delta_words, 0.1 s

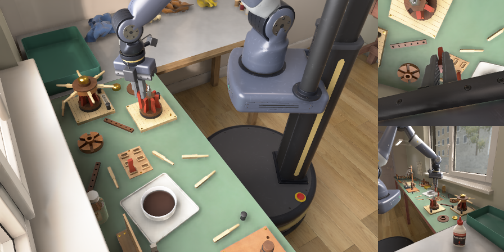R -143 658 777, 5 100 -2, 95 -6 -30, 8. Base. Camera 833, 0 72 70, 100 -1 0

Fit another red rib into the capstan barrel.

R left 4 up 11 away 38 ccw 9 tipright 1 close 8 B500500500
